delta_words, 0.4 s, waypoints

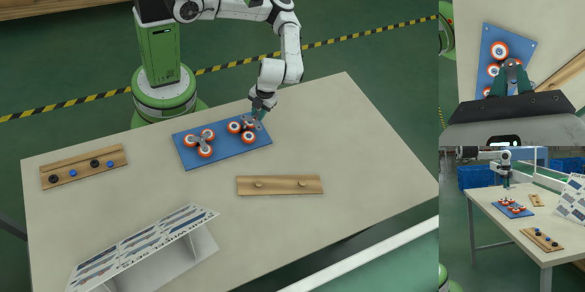R 223 901 705, 1 100 -1, 78 -1 -62, 23. Base. Camera 1041, 7 85 52, 100 -8 0

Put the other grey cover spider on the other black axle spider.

R left 23 down 35 away 24 ccw 1 tipleft 1 close 23 B500500500
